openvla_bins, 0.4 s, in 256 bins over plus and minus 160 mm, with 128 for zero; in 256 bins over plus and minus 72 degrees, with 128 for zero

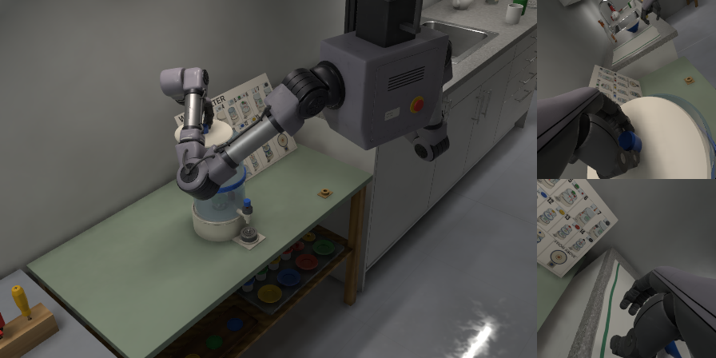R 352 -323 2078, 14 61 78, -59 -58 55, 38, tips 15 20 124, 23 73 125, 5 73 125, -11 40 66, -27 38 59. L -206 -164 1728, 2 83 55, -42 51 -75, 22, tips 14 -28 124, 22 -65 125, 5 -65 124, -12 -43 56, -28 -40 51. Base. Camera 1245, -3 -82 -57

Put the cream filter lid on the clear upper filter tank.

128 128 128 128 128 128 100 128 128 128 128 128 128 128 128 128 128 128 128 128 128 128 144 134 135 129 135 132 18 128 128 128 128 128 128 128 128 128 128 128 128 128 128 128 128 128 128
